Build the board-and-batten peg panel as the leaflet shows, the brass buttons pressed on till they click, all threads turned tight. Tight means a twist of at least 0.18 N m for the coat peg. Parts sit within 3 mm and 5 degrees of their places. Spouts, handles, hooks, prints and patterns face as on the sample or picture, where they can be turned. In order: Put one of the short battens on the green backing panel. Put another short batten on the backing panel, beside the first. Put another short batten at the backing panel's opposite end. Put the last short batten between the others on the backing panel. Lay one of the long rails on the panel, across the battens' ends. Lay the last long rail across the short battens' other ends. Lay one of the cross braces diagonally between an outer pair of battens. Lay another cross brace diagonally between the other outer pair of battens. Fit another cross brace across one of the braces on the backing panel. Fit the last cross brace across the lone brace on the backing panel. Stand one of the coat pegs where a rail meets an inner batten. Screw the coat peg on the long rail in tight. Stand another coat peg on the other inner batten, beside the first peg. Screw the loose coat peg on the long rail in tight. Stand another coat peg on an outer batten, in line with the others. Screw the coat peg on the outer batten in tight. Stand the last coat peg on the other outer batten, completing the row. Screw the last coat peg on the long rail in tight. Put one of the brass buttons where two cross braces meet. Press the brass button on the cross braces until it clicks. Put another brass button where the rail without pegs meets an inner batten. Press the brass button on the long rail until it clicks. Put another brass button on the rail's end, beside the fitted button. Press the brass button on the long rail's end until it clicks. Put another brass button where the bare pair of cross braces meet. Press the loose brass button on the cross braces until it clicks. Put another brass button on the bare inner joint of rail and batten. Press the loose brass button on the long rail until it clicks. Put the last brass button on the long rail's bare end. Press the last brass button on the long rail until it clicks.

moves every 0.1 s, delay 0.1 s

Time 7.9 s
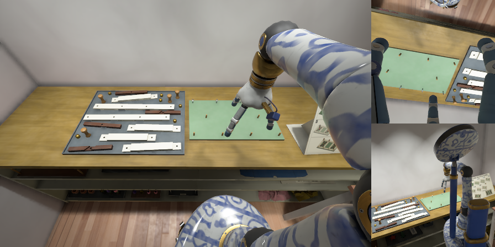C551 R548601335500600500405500532142t500418647i571541647m429541647e546532254

hold
R500497500
R500491500e500491500
R500482500e500482500
R500476500e500477500
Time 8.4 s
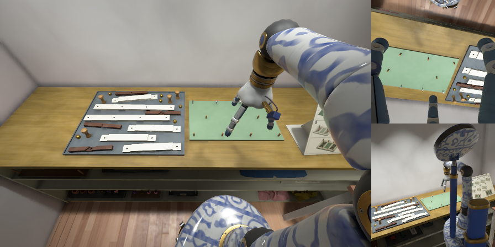C551 R548601335500600500405500532142t500418647i571541647m429541647e546534254

R500474500e500478500
R500475500e500479500
R500479500e500479500
R500480500e500479500
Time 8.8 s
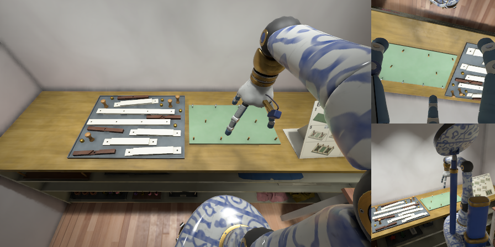C551 R548599335500600500405500532142t500418647i571541647m429541647e546534254

R500483500e500479500
R500491500e500484500
hold
hold
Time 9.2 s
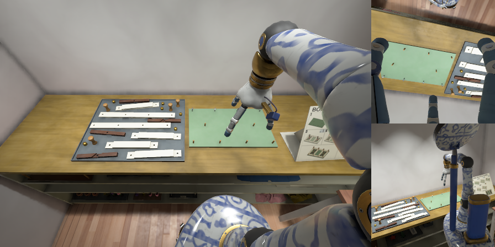C551 R548602335500600500405500532142t500418647i571541647m429541647e545533254

hold
hold
R501499500500522500500t500501500i499500500m501500500
R501499500500545500500t500507500i494497500m506497500
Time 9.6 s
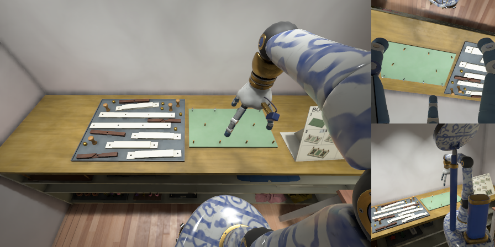C551 R548601335500600500406500535142t500418647i571541647m429541647e546532254

R500499500500554500500t500512500i490494500m510494500
R500499500500554500500t500511500i491494500m509494500
R500500500500554500500t500509499i491495499m509495499
R500500500500552500500t500506500i491495500m509495500
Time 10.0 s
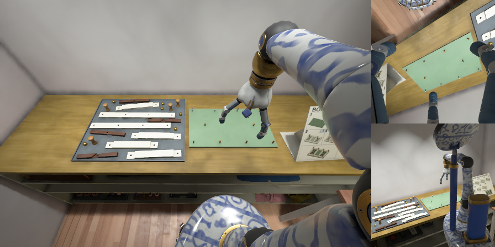C551 R548601335500600500458500591123t500430647i560535647m440535647e546532254

R500500500500540500500t500505500i490495500m510495500
R500500500500525500500t500505500i490494500m510494500
R500500500500512500500t500507500i490494500m510494500
Rt500508500i490494500m510494500
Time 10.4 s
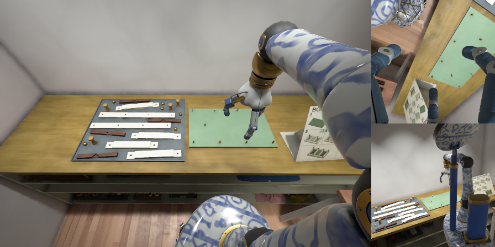C551 R548601335500600499509500600101t500438647i549528647m451528647e545532254

Rt500508500i490494500m510494500
Rt500508500i491494500m509494500
Rt500508500i496497500m504497500
Rt500508500i496498500m504498500
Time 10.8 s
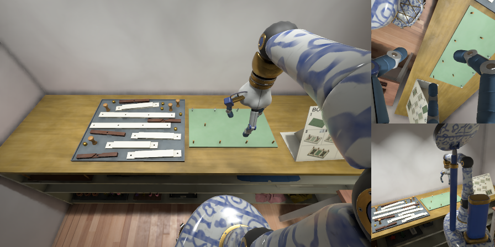C551 R548601335500600499510501600077t500448647i538522647m462522647e546532254

Rt500511500
Rt500505499i490495498m510495498 B501505502
Rt500501500i499500500m501500500 B503512506
R498500501500501500500t500502500 B504520510
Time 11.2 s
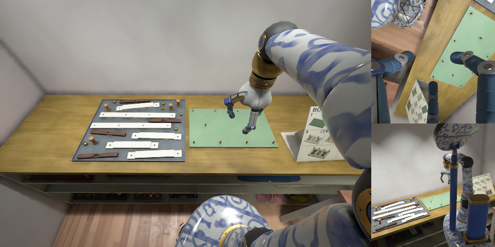C551 R548601335500600500510500600065t500457647i534520647m466520647e545533254

Ri504502501 B505526513
R500499499500500500500m498501500 B507533516
Ri501500500 B509539519
R499500501 B509545521
